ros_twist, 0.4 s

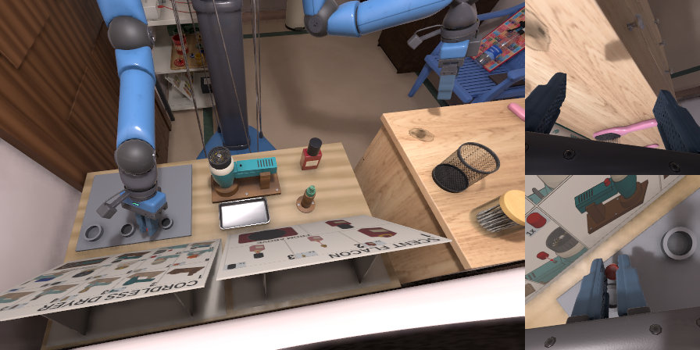R 613 -224 847, 38 -19 -90, -44 -90 0, 15. L 359 619 1045, 24 35 -90, -79 62 3, 94. Base. Camera 843 52 1461, -51 6 -86, 11 99 1

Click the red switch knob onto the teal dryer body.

right_twist: {linear: {x: -0.002, y: 0.162, z: 0.142}, angular: {x: 0.00, y: 0.01, z: -0.53}}
right_gripper: {position: 0.000}
left_twist: {linear: {x: 0.000, y: 0.000, z: 0.000}, angular: {x: 0.00, y: 0.00, z: 0.00}}
left_gripper: {position: 0.094}
cmd_vel: {linear: {x: 0.000, y: 0.000}, angular: {z: 0.000}}
